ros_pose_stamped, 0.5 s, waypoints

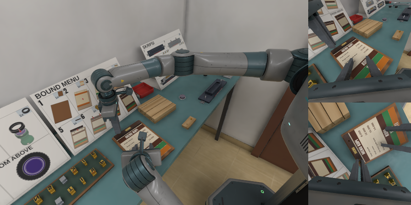R 769 -71 905, -1 0 -100, -27 96 0, 8. L 637 -14 879, 19 -75 -64, -97 -24 0, 50. Base. Camera 489 380 1454, 17 -76 -63, -98 -18 -5
right_pose: {position: {x: 0.7694, y: -0.0715, z: 0.9047}, orientation: {x: 0.137, y: -0.991, z: -0.001, w: 0.005}}
right_gripper: {position: 0.0082}
left_pose: {position: {x: 0.6374, y: -0.0140, z: 0.8789}, orientation: {x: 0.713, y: -0.558, z: 0.336, w: 0.261}}
left_gripper: {position: 0.0503}
base: {forward: 0.0000, left: 0.0000, turn_left: 0.000}

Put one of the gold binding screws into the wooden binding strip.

right_pose: {position: {x: 0.7747, y: -0.0703, z: 0.8991}, orientation: {x: 0.148, y: -0.989, z: 0.002, w: -0.003}}
right_gripper: {position: 0.0071}
left_pose: {position: {x: 0.6373, y: -0.0145, z: 0.8789}, orientation: {x: 0.713, y: -0.558, z: 0.335, w: 0.260}}
